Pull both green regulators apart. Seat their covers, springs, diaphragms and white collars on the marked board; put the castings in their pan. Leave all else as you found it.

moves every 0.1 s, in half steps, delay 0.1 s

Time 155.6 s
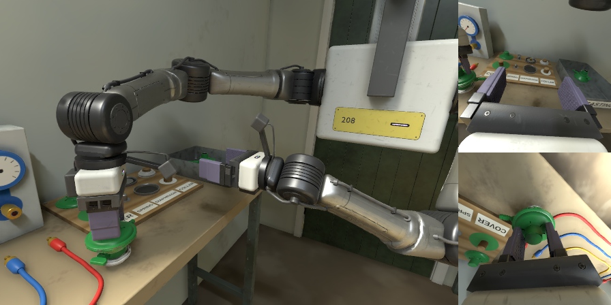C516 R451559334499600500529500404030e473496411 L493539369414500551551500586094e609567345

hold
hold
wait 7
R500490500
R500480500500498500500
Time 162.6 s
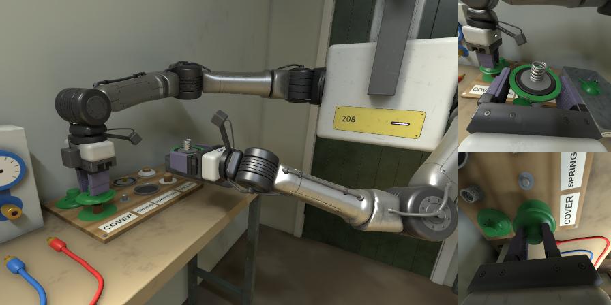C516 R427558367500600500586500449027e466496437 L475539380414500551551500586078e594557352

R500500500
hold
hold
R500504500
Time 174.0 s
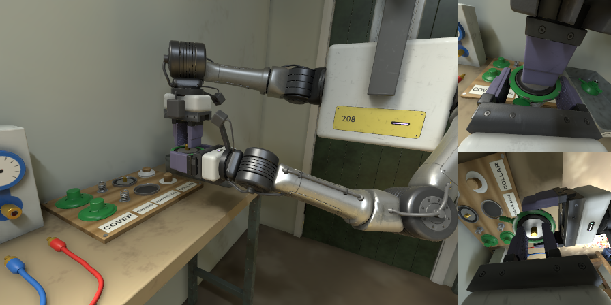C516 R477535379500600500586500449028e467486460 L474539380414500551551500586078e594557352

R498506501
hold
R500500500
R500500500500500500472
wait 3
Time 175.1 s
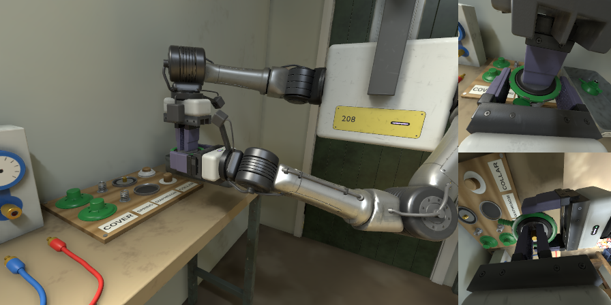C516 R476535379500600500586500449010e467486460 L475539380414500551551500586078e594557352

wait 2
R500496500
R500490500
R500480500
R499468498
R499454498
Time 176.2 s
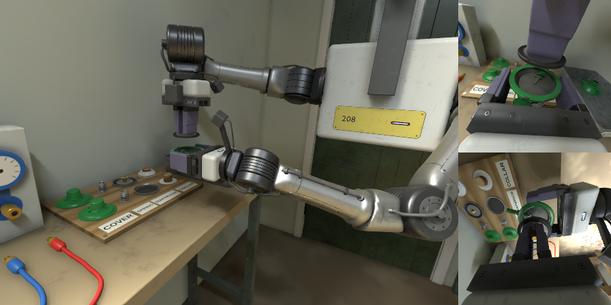C516 R474524380500600499586500449010e467484463 L475539380414500551551500586078e594557352

R422492548 L500498500491500506500
R418514549e507510542 L500500500473500516500
R427532543 L500500500454500527500
R442560532 L500498500432500539500
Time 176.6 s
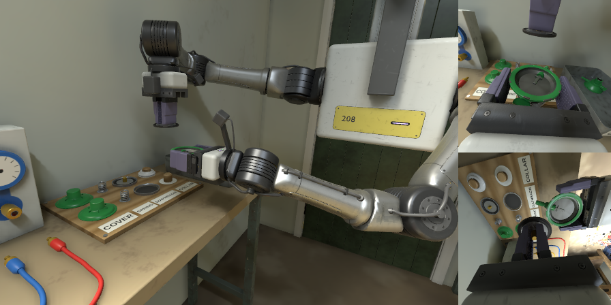C516 R459524389500600499586499449010e469486471 L474539380414500551550515585078e594557351

R457584526 L500498500414500550500
R466598522 L500498500406500557500
R472600518 L500500500404500557500
R473600516 L500500500406500557500e501494487
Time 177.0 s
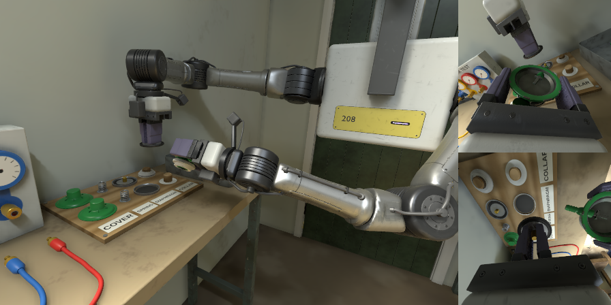C516 R450541395500600500586500449010e469492474 L474539380414500551533575557078e594556350

R475596513 L499500498404500557500
R480582510 L499500496404500557500
R488564508 L500498500403500555500
R495542504e498502492 L501498502403500555500
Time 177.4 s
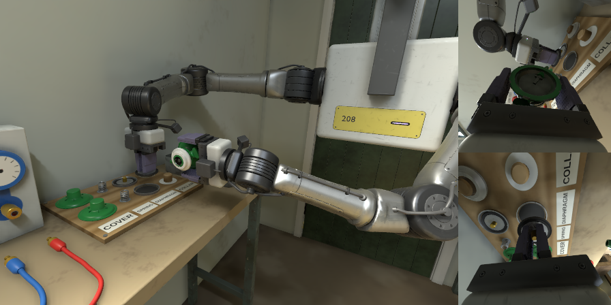C516 R445559397500600500586500449010e469496473 L474539380414500551496600494078e594555348

R499524502 L500500500404500557500
R499508498 L498500499404500557500
L498500501404500557500
L501498502407500554500e500494492
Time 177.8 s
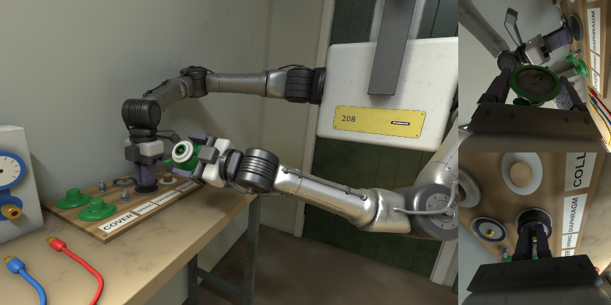C516 R445564398500600500586500449010e469496473 L474539380414500551461564434078e594555348

L500500500414500550500
L499498498434500539500
L500498500457500526500
L500498500479500514500
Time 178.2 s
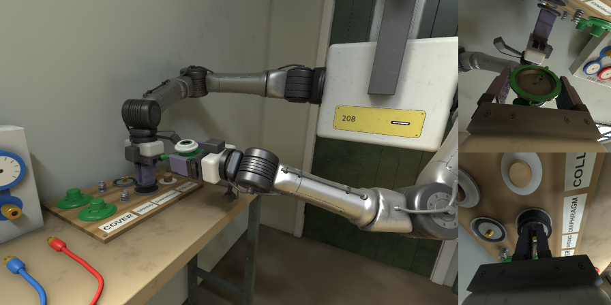C516 R445564397500600500586500449010e468495473 L474539380414500551449507414078e594554347

hold
hold
hold
R500504500
R501512502
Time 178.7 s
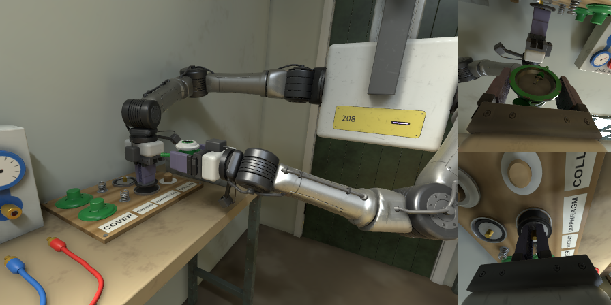C516 R445564397500600500586500449010e468496473 L475539380414500551449500414078e594554347

R501520502
R500524500
R498520501
R498514501500500500513
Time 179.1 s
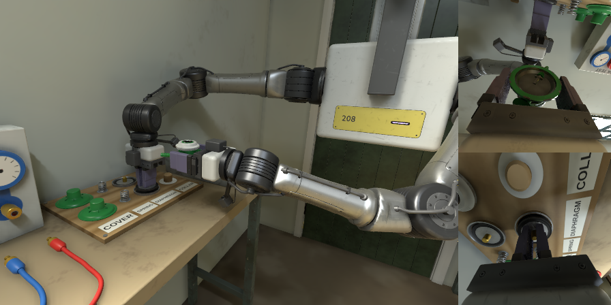C516 R445568398500600500586500449010e468497472 L475539380414500551449500414078e594554347

R498508501
hold
R500500500
hold
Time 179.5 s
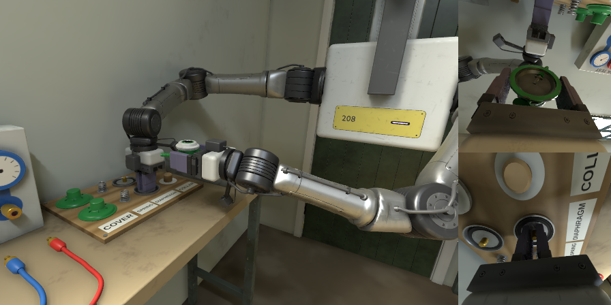C516 R445570398500600500586500449014e468497472 L474539380414500551449500414078e594554347

hold
hold
hold
R500490500
R500478500
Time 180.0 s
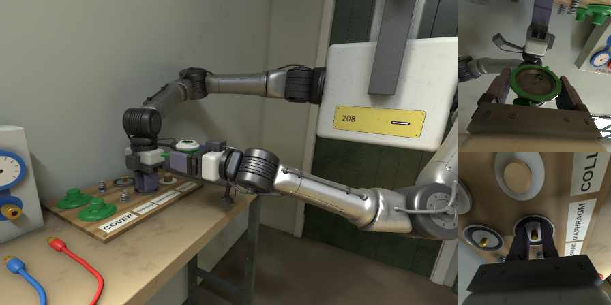C516 R445569398500600500586500449023e468497472 L475539380414500551449500414078e594554347

R501454498
R503432497500500500540
R507410494500500500540
R511400493500500500540
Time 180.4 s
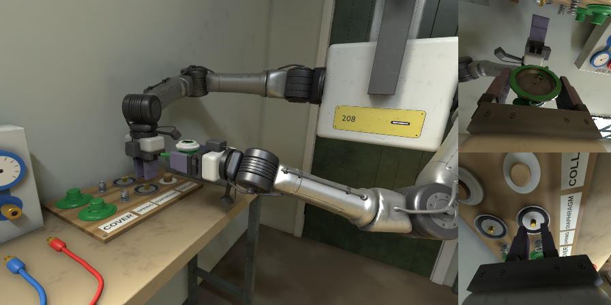C516 R446556397500600499586500449023e469494474 L475539380414500551449500414078e594554347

R516392489500500500540
R520390488502500499540
R523394485502500499535e500470492
R528406482e498470486
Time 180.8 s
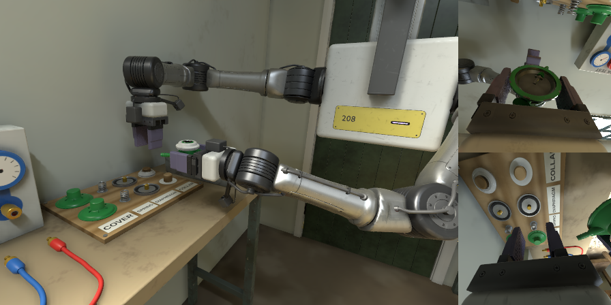C516 R450534395500600500586500449049e469490474 L475539380414500551449500414078e594555347

R543432474e497476482
R557458466e495482474
R571482456e494486469
R576496452e493486460 L500500500
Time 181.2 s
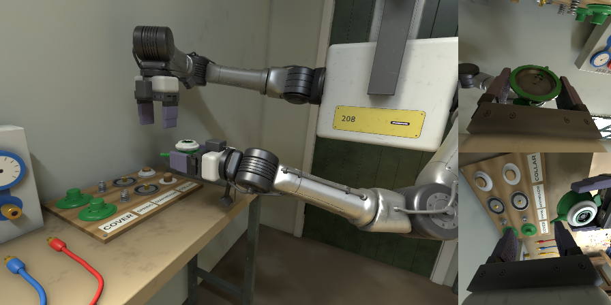C516 R460523388500600500586500449066e468485469 L474539380414500551449500414078e594554347

R576504452e493488460
R569508458e495488458
R554520469
R534532480
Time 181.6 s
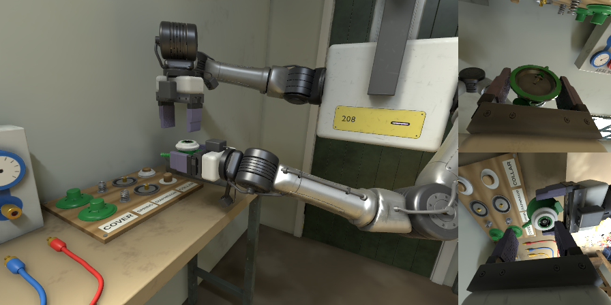C516 R474525380500600500586501449066e467483461 L474539380414500551449500414078e594555347

R516540489
R503540497
R500530500
R498518501
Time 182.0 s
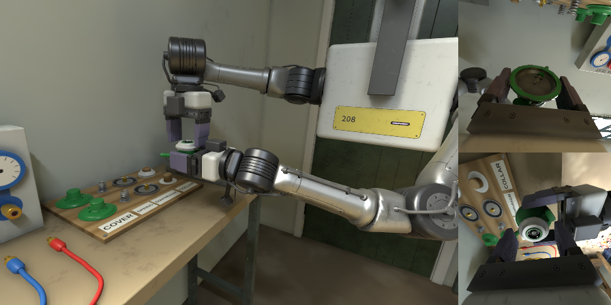C516 R477533379500600500586500449066e467486460 L474539380414500551449500414078e594555347

R498508501
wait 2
R500500500500500500460
R500500500500500500460
R500500500500500500460
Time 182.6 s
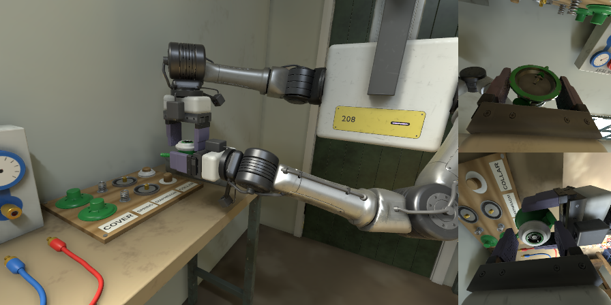C516 R476534379500600500586500449066e467486460 L474539380414500551449500414078e594555347

hold
R500500500500500500460
R500500500500500500460
R500500500500500500490
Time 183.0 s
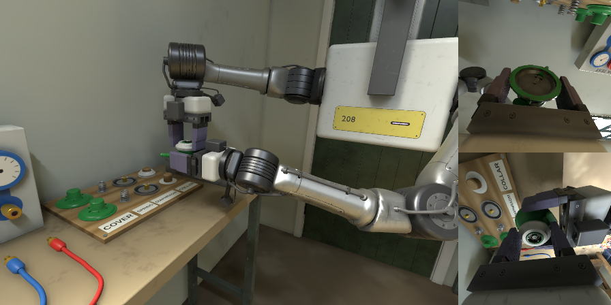C516 R476534379500600500586500449053e467486460 L474539380414500551449500414078e594555347

R500500500500500500490
R500500500500500500490
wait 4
R500494500
R500488500
R499478498
R499468498
R500454500
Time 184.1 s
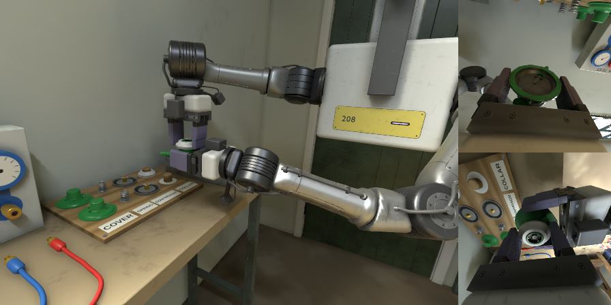C516 R476532379500600501586501449053e467485460 L474538380414499551449500414078e594554347

R497446505
R487456520
R476466540
R463480564
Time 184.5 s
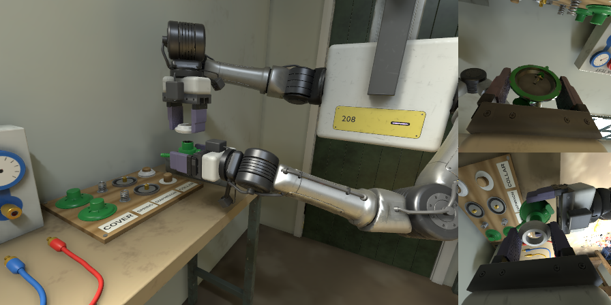C516 R475522381500600500586500449053e467484464 L474539380414500551449500414078e594555347

R454494581
R450514584
R455532579500500500500
R463560564
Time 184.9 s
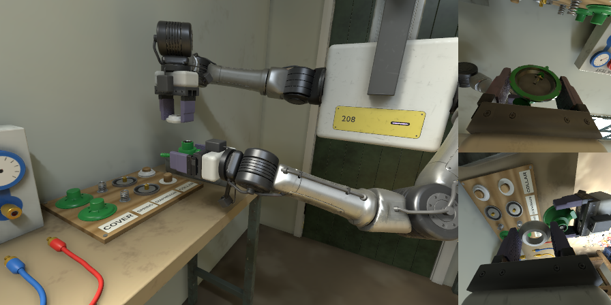C516 R466522397500600500586500449053e471489480 L474539380414500551449500414078e594555347

R471580552
R475594544
R474598542
R476598540
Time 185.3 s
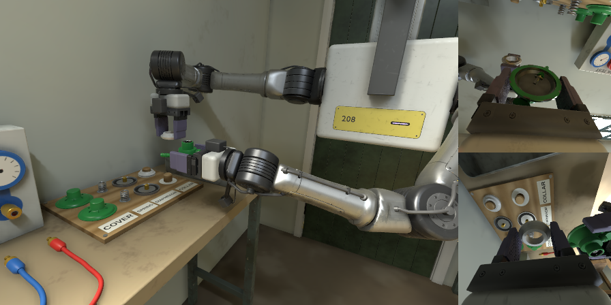C516 R460539408500600500586500449053e474495489 L474539380414500551449500414078e594555347

R478592535
R485580527
R490564517
R494542510
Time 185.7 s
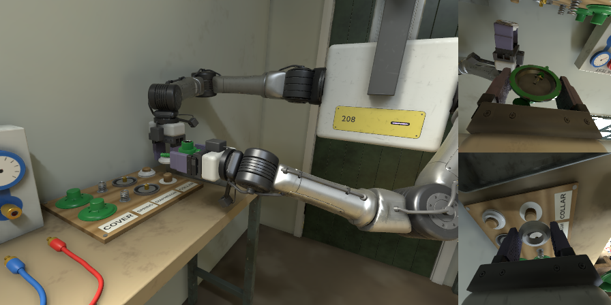C516 R456557414500600500586500449053e476497492 L474539380414500551449500414078e594555347

R497524503
R500510500
hold
hold
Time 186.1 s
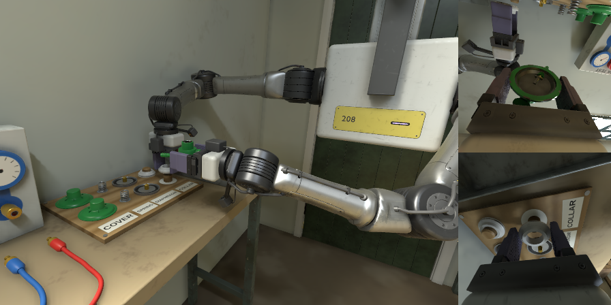C516 R455562415500600500586500449053e476498492 L474539380414500551449500414078e594555347

hold
R500504500
R500510500
R499520498
R499526498
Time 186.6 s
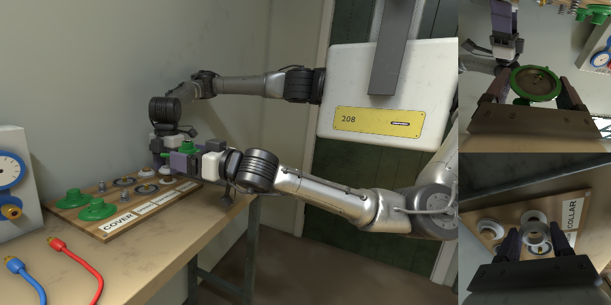C516 R455564415500600500586500449053e476498492 L474539380414500551449500414078e594555347

R500530500
R500530500
R502526499
R502528499500500500511
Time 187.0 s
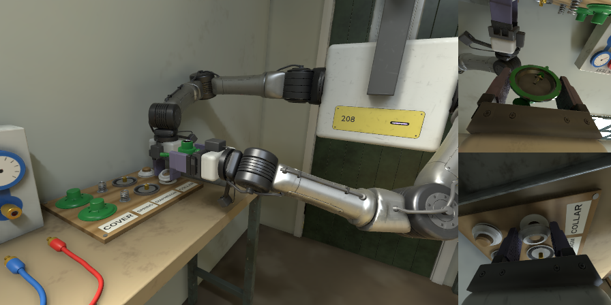C516 R455567415500600500586500449053e475498491 L474539381414499551449500414078e594555347

hold
R502526499
hold
hold
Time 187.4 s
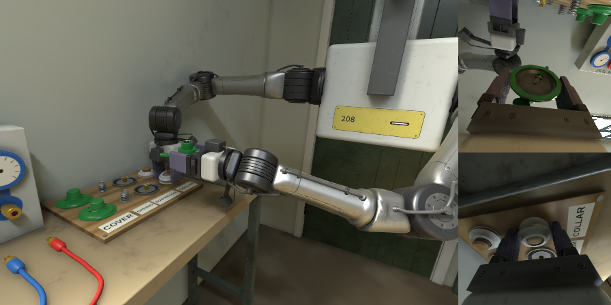C516 R455571415500600500586500449064e475499490 L475539380414500551449500414078e594555347

hold
hold
hold
hold
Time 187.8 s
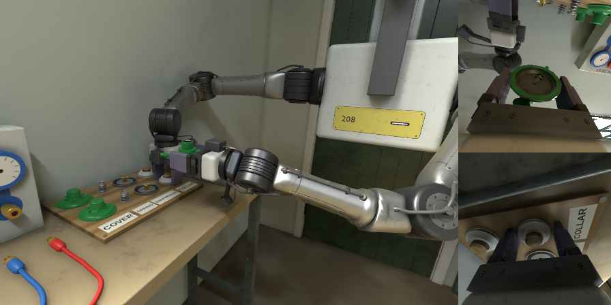C516 R455571415500600500586500449064e475499490 L474539380414500551449500414078e594555347

R500490500
R500476500
R501452498
R502432493500500500494
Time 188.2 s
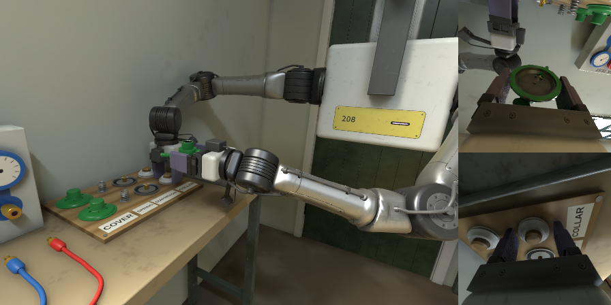C516 R455568415500600500586500449064e476498491 L474539380414500551449500414078e594555347

R506410484
R512398476
R515392473
R519390470
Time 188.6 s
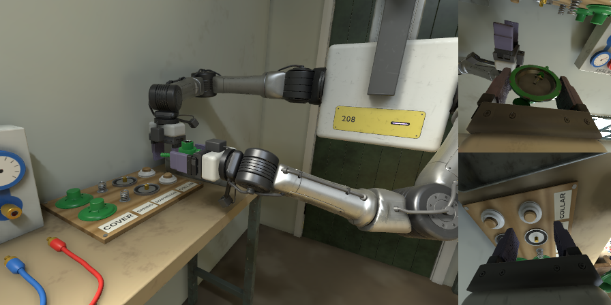C516 R457549412500600500586500449058e475496491 L474539380414500551449500414078e594555347

R520394466
R521402461
R526426449
R535452439e480474441
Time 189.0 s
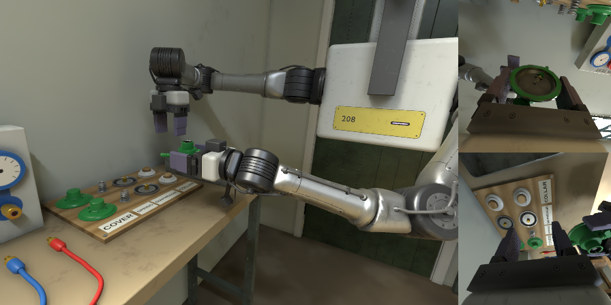C516 R461527404500600500586500449058e472492483 L474539380414500551449500414078e594555347

R542478426
R547492421
R545504421
R542508426
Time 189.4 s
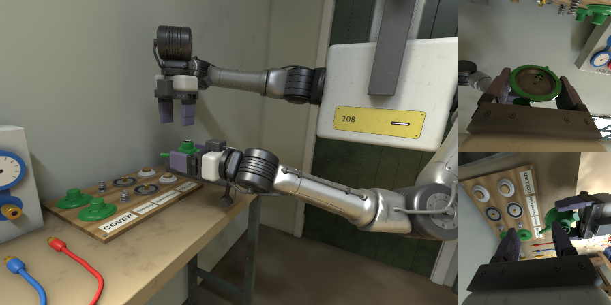C516 R470523389500600500586500449058e468488468 L474539380414500551449500414078e594555347

R532520444
R523532463
R510540483
R503540495e499508496
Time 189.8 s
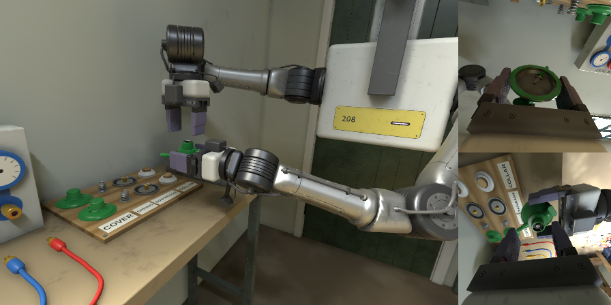C516 R476528379500600500586500449058e466489459 L474539380414500551449500414078e594555347

R500532500e500506500
R500520500e500504500
Re500502500
hold
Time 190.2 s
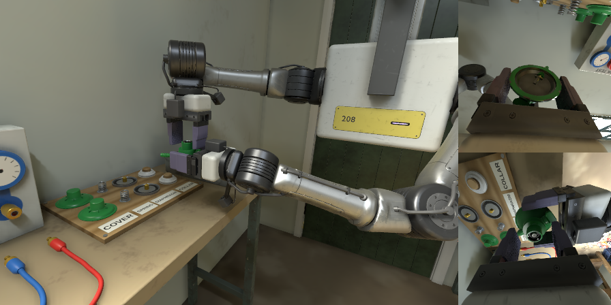C516 R476534378500600500586500449058e466490460 L474539380414500551449500414078e594555347

hold
R498500501500500500460
R500500500500500500460
R500500500500500500460
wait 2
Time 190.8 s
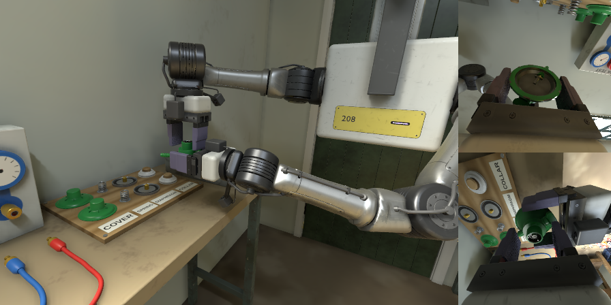C516 R476534379500600500586500449053e466490460 L474539380414500551449500414078e594555347

R500500500500500500460
R500500500500500500460
hold
hold
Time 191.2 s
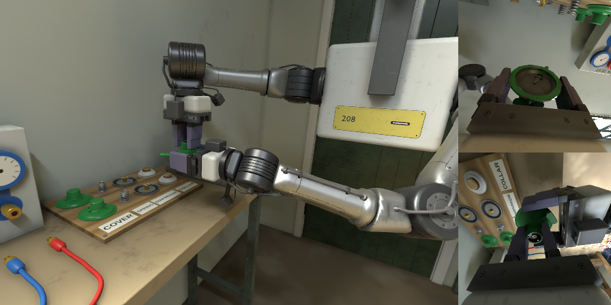C516 R476534379500600500586500449026e466490460 L474539380414500551449500414078e594555347

hold
hold
hold
L500498500500500500516
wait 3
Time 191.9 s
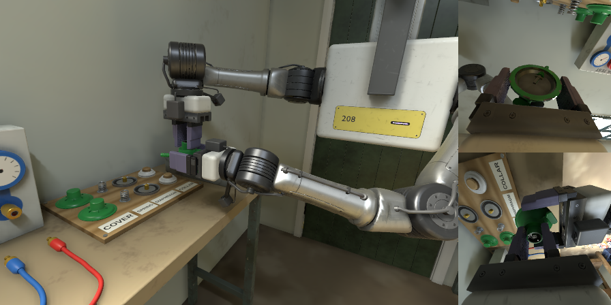C516 R476534379500600500586500449026e466490460 L474539380414500551449500414090e594554347

hold
hold
R496498501 L505502496
R489498505 L514502492
R480498512 L530500481
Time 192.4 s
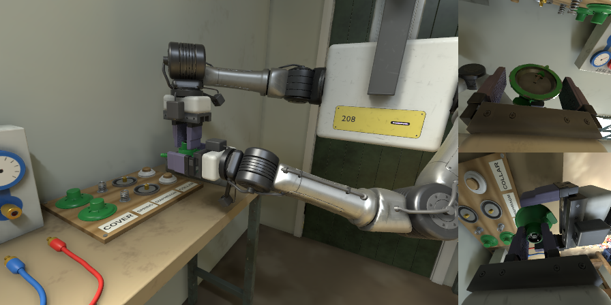C516 R476534379500600500586500449026e466490460 L475539380414500551449500414094e595555346

R470500519 L548500470
R466500528 L560500463
R469502539 L564502462
R481504561 L556500468
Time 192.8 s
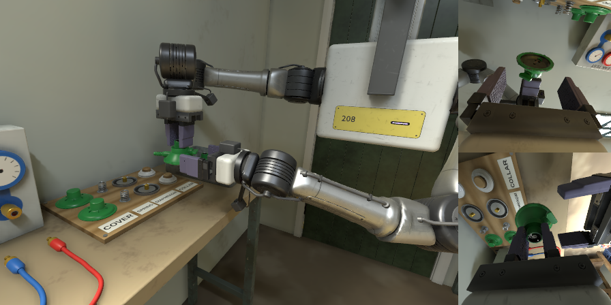C516 R470534383500600500586500449026e467491466 L485539374414500551449500414094e605559338

R496510584 L540500479
R509512603 L522500490
R516514612 L509500495
R519514615
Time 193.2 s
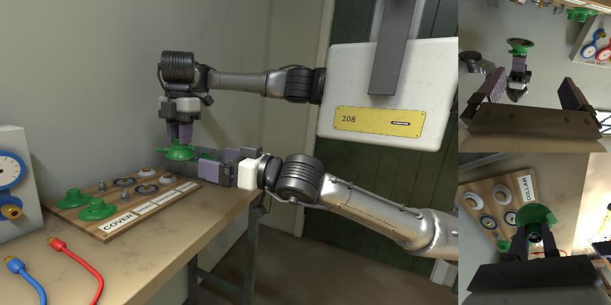C516 R470536401500600500586500449026e473494486 L493539370414500551449500414094e611561335

R521514615
R521514615e571522609
R521516615e578530603
R519520601e577528593
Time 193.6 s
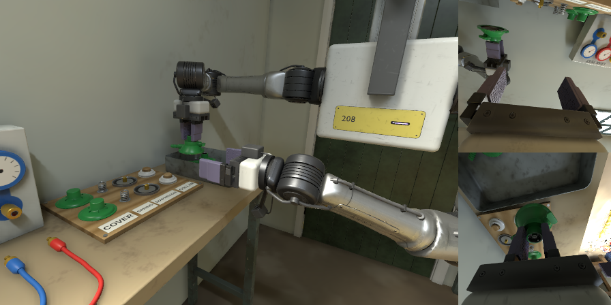C516 R474539425500600499586500449026e487499509 L493539369414500551449500414094e611561335

R516526581
R510528551
R503526526
R500516508
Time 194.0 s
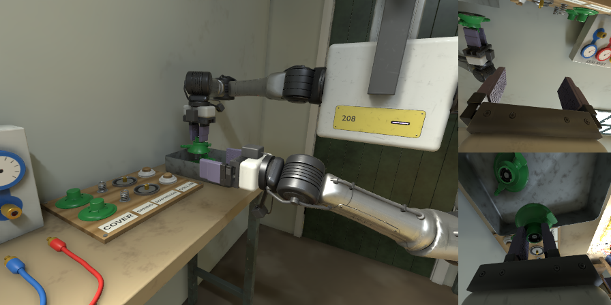C516 R477545440500600500586500449026e497501519 L493539369414500551449500414094e611561335

R498506501
hold
hold
R501504502
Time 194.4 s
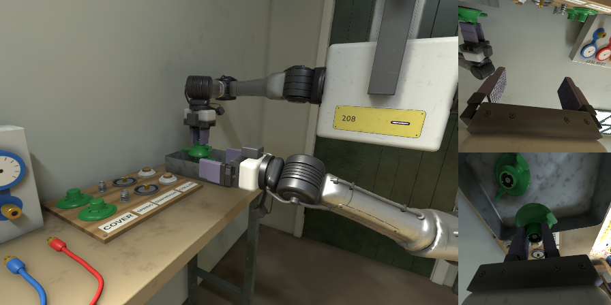C516 R477546440500600500586500449026e498501519 L493539369414500551449500414094e611561335

R503514503
R504530505
R504546505
R501554504
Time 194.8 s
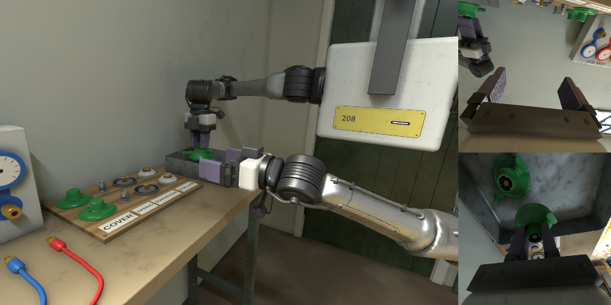C516 R477552441500600500586500449026e498501520 L493539369414500551449500414094e611561335

R500556500
R499548498e495506497
R500536500e497508497
R500522500e497504497
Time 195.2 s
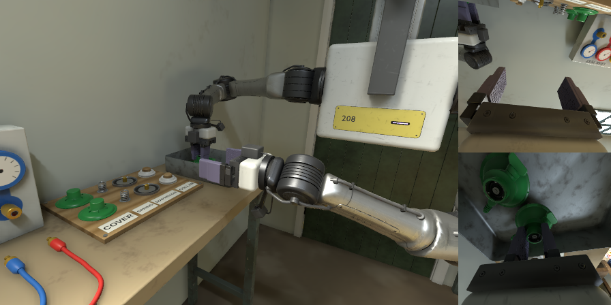C516 R477563441500600500586500449026e497501519 L493539369414500551449500414094e611561335

R500512500500500500512e498498499
Re497498497
hold
hold
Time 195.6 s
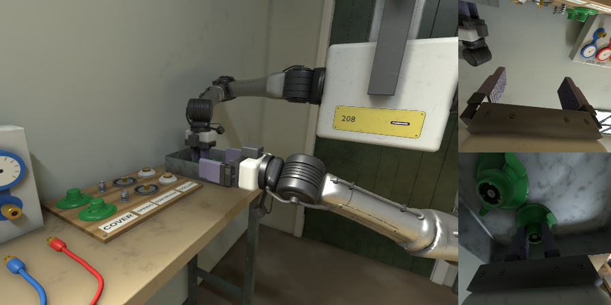C516 R477564441500600500586500449034e497501519 L493539369414500551449500414094e611561335

R500500500 L500500500
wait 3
R500488500
R500472500
R499450496
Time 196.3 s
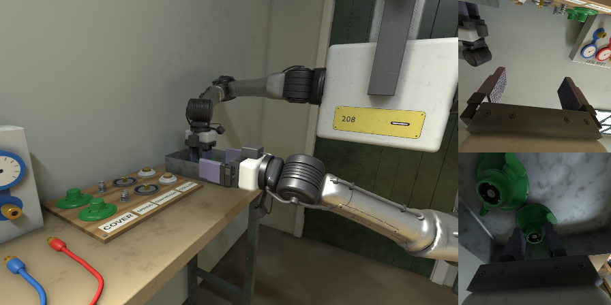C516 R477563441500600500586500449038e497501519 L493539369414500551449500414094e611561335

R500432485
R499424465e475500476
R499426444e454498454
R498434426e440492440
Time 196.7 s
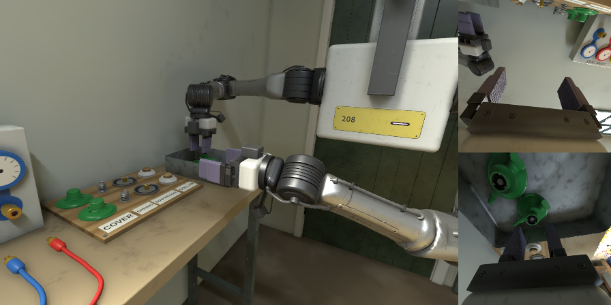C516 R477549437500600500586500449038e493500515 L493539370414500551449500414094e611561335

R497442422
R497458436
R499472459
R501488481
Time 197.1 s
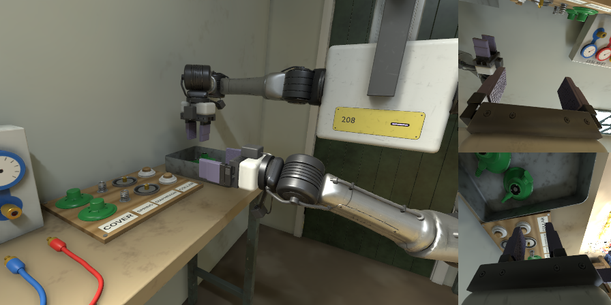C516 R477538423500600500586500449038e483498504 L493539369414500551449500414094e611561335

hold
R500500500
hold
R500500500
